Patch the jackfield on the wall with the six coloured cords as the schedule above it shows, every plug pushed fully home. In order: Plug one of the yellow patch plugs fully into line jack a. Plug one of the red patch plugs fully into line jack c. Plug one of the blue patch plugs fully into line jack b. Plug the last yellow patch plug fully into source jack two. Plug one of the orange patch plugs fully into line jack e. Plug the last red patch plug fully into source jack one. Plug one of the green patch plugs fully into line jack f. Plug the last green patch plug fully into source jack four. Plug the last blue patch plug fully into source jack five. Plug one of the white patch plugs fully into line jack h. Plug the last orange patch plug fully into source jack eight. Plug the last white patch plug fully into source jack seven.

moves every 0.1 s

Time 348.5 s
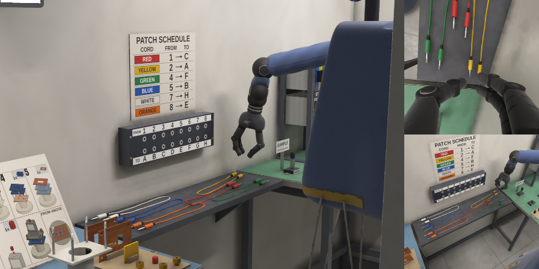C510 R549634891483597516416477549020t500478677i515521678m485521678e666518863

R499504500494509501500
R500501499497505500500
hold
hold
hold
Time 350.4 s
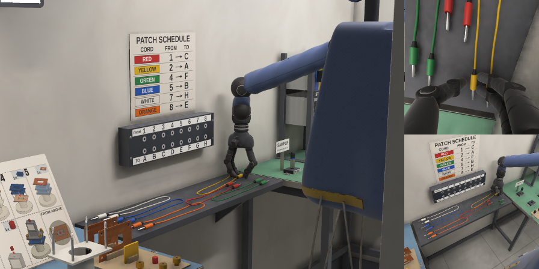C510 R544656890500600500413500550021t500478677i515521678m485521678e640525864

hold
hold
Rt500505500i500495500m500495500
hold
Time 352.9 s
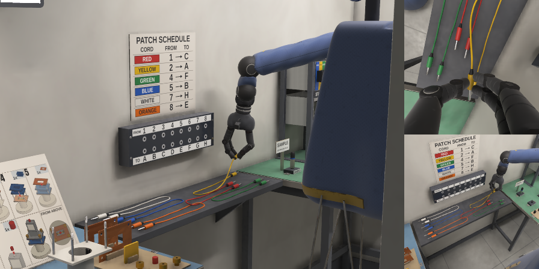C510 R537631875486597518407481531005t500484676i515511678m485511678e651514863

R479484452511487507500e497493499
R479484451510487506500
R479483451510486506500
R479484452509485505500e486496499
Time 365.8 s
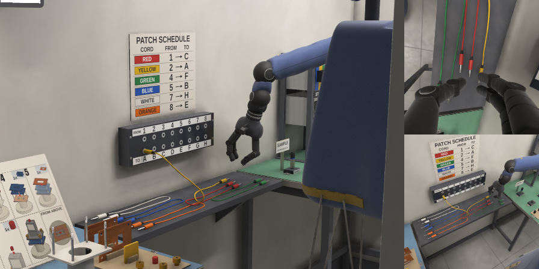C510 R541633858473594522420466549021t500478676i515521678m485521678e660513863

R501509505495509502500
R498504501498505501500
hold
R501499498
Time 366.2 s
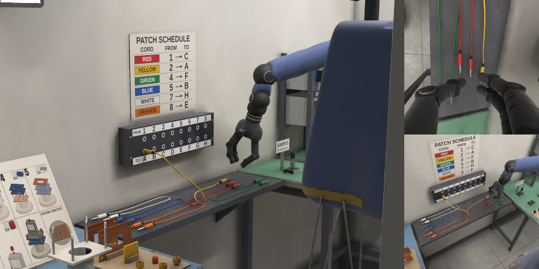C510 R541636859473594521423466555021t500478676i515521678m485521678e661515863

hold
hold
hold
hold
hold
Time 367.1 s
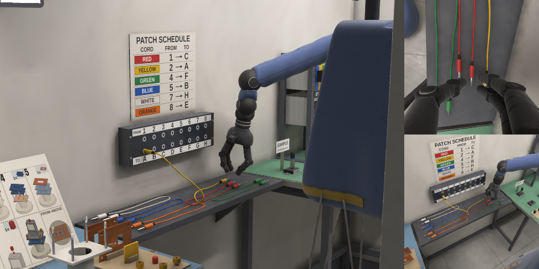C510 R534646859486598511419482556021t500478676i515521678m485521678e646515864

R486526500491499488500
R490520499492499489500
R494514499495499493500
R496509498498499497500
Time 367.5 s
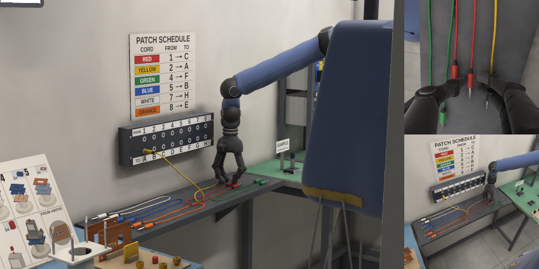C510 R531655860499600501417499556021t500478676i515521678m485521678e628518863

R499506499499500499500
R500504499
hold
hold
hold
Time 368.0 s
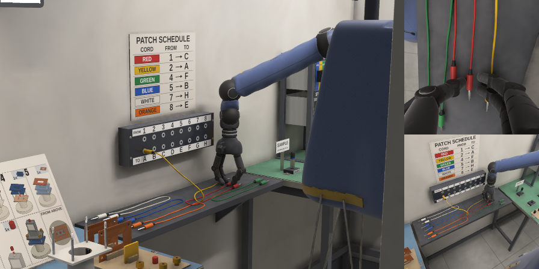C510 R530656860500600500417500556021t500477676i515521678m485521678e626520863

Rt500504500i500495500m500496500
hold
R500501498m500496500
Rt500504500i500495500m500495500
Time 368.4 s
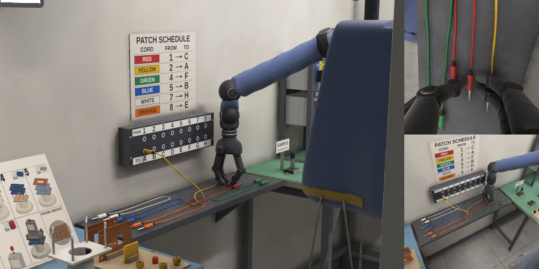C510 R530656860500600500417500556015t500480676i515517678m485517678e626520863

Rt500504500i500495500
Rt500505500i500495500m500495500
Rt500501500i500495500m500495500
Ri500495500m500495500
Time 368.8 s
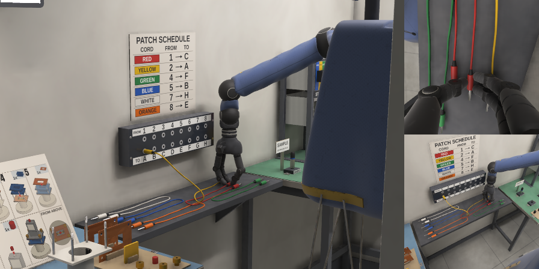C510 R530656860500600500417501556009t500480677i515512679m485513678e626520863

Rt500506498i500496499m500497499
Rt500519492i500488494m500489495
Rt500531485i500480490m500481490
Rt500533483i500477488m500478489
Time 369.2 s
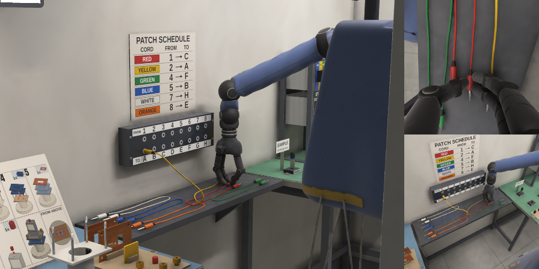C510 R530656860500600500417500556005t500483676i515510678m485511677e626520863

Rm500478489
hold
Rt500530484i500477488
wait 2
R500494499e498497499
R500486499501499500500
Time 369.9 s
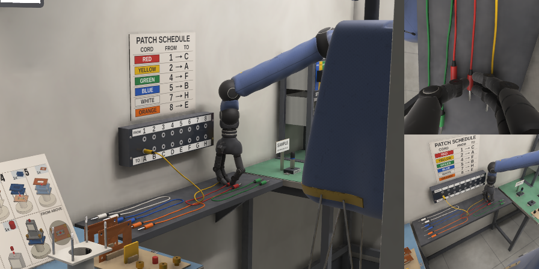C510 R530655860500600500417500556005t500483676i515510678m485511677e626519863

R500472498503496502500
R500461496504492504500
R498457491506487505500e516479499
R494460486507484505500e511478498
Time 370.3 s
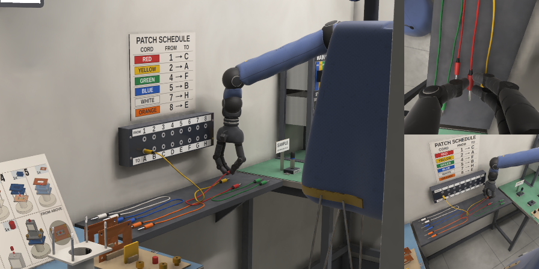C510 R530642858495600505411493546005t500483676i515510678m485511677e632511862

R487466479508483505500e502482497
R482473474508483505500e497486497
R480477470507483504500e490488496
R480479468506482503500e488489496
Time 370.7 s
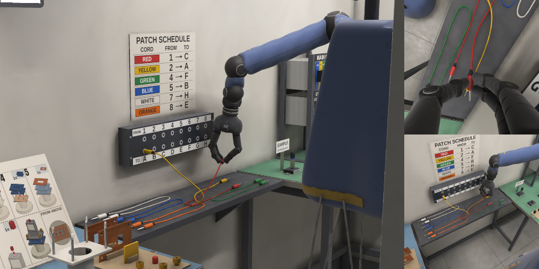C510 R523629849485598514404482520005t500483676i515510678m485511677e631503861

R480480468505482501500e483489495
R479480468504481500500e480488494
R479480467503481499500e479487493
R479481468503481499500e478486492
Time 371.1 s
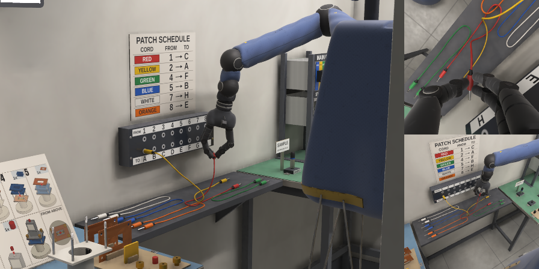C510 R514622835480597516402482492005t500483676i515510678m485511677e623497858

R479480469503481498500
R479480468502481498500
R478480467501481497500
R478480468501481496500e472485487
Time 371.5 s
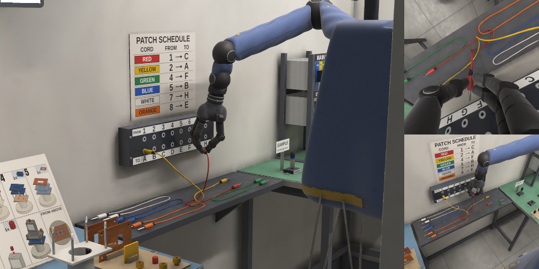C510 R504614822480597513408486464005t500484676i515510678m485511677e612491853

R478479469500482495500
R478479468499482493500
R478480468498482492500
R477481469497483492500e464486479
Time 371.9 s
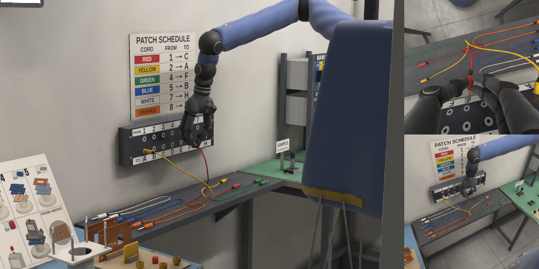C510 R495605809486599508420493440005t500483676i515510678m485511677e598483846

R473485471497483491500
R471493476497484491500
R472505488496487492500
R477514501497491495500
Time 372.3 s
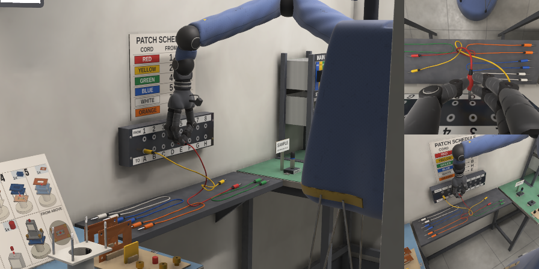C510 R483603800498600501435499424005t500484676i515510678m485511677e581481836

R486514505499495498500
R493509504
R498503501
hold
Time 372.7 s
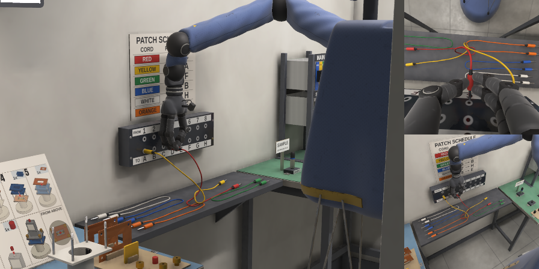C510 R479608802500600500439500421005t500484676i515510678m485511677e576484835

hold
hold
hold
hold
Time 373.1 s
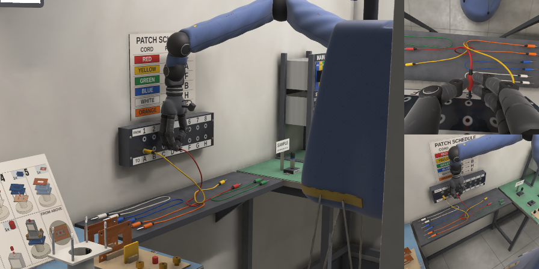C510 R479608802500600500439500421005t500484676i515510678m485511677e576484835

hold
R500498498
R498499500500501500500e497500498
R497499501500502500500
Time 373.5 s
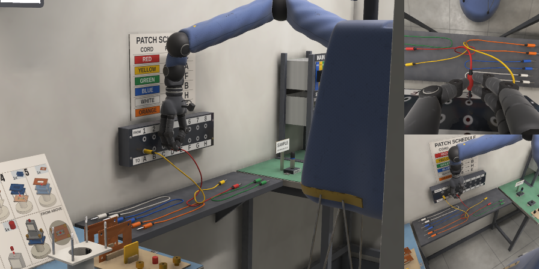C510 R478608803500600500438500422005t500484676i515510678m485511677e576483834

R497499502
R497499501
R496499501
R496498501m500477488
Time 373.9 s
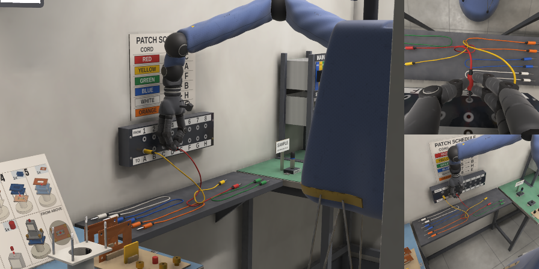C510 R477608804500600500437500422005t500483676i515510678m485511677e575484834

R496498502
R496499502
R496499502
R497499501
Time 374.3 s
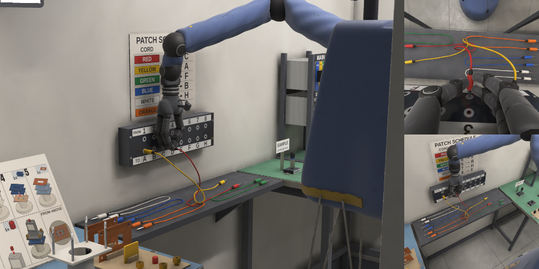C510 R475608805500600500437500422005t500483676i515510678m485511677e574484833

R496499502
R495499503
R495499503
R496499502
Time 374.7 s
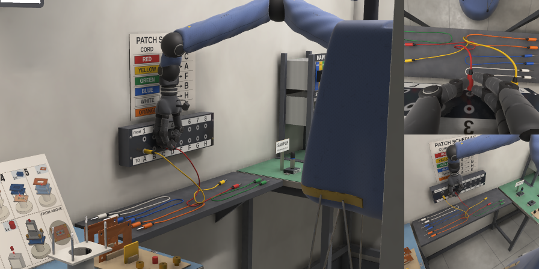C510 R474608806500600500437500422005t500483676i515510678m485511677e573484833

R497499501
hold
hold
R499499499t500516494i500488495m500488495
R500499499500500500500t500499500i500499500m500499500
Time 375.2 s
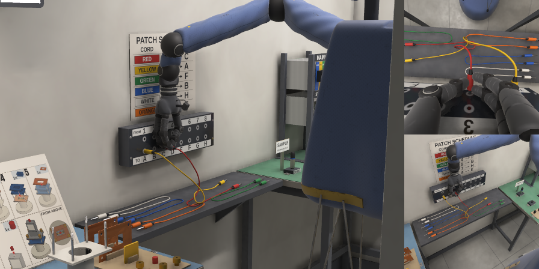C510 R474608806500600500437500422005t500483676i515511678m485511677e573484833

R501499498t500499500i500501500m500501500
R502499497t500498500i500503500m500503500
R503500497t500497499i500504499m500504499
R503500496t500495500i500508500m500507500
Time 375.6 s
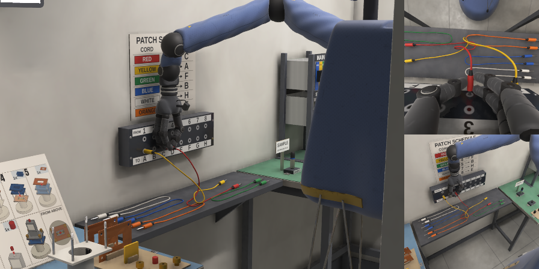C510 R474608806500600500437500422012t500479676i515514678m485514677e573484833

R504500495t500495500m500507500
R506500495501499500500t500499501m500505501
R506500495t500501500
R505500495t500502500
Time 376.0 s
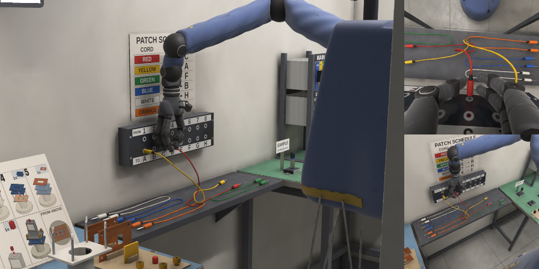C510 R476609804500600500438500421021t500477677i515520678m485520678e574484834

R503500496
hold
hold
Rt500504500i500495500m500496500
Rt500505500m500495500
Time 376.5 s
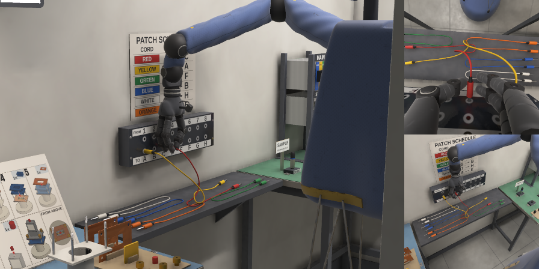C510 R477609804500600500438500422017t500480677i515518678m485519678e574485834

Ri500494500m500495500
Rt500499500i500494500m500495500
Ri500494500m500495500
Ri500494500m500499500
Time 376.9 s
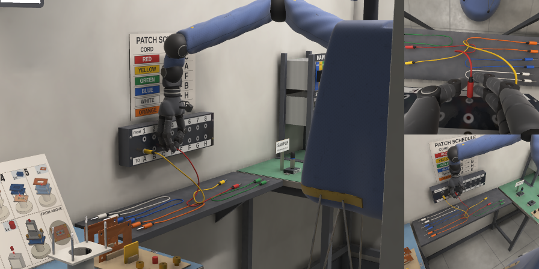C510 R477609804500600500438500421011t500479677i515511678m485514679e574484834

Rt500501500i500497500m500499500
R501499499t500513495i500492496m500491496
Rt500525489i500484492m500482492
Rt500533483i500476487m500474487
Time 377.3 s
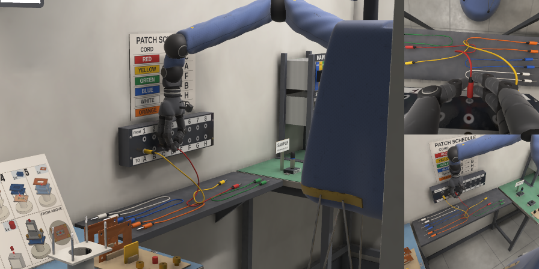C510 R477609804500600500438500421006t500482676i515509678m485513678e574485834

Rt500531484i500477488m500475488
R497498500
R495498503
R492499505
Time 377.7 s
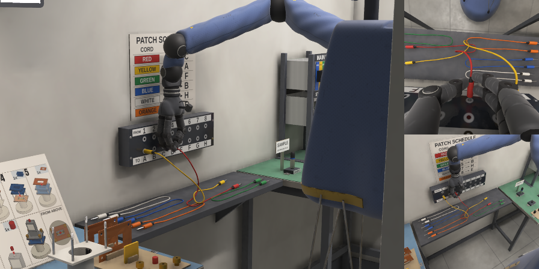C510 R477609804500600500438500421006t500483676i515509678m485513678e574485834

R490499506e493501496
R489499507
R491498505
R494498503
